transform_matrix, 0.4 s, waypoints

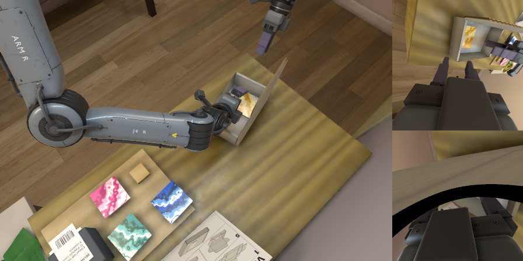R 396 -33 102, 4 76 -65, -3 -65 -76, 94. L 379 168 160, 0 -53 -85, -1 -85 53, 40. Base. Camera 525 -438 814, -25 33 -91, 84 53 -4
right matrix: 0.999 -0.031 0.043 0.396 -0.053 -0.651 0.757 -0.033 0.005 -0.758 -0.652 0.102; gripper: 0.094
left matrix: 1.000 -0.008 -0.003 0.379 -0.008 -0.847 -0.532 0.168 0.002 0.532 -0.847 0.160; gripper: 0.040
base: 0.000 0.000 0.000

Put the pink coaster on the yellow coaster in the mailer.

right matrix: 0.970 -0.135 0.201 0.379 -0.242 -0.563 0.790 -0.116 0.007 -0.816 -0.579 0.149; gripper: 0.055
left matrix: 1.000 -0.007 -0.003 0.378 -0.008 -0.847 -0.532 0.168 0.002 0.532 -0.847 0.160
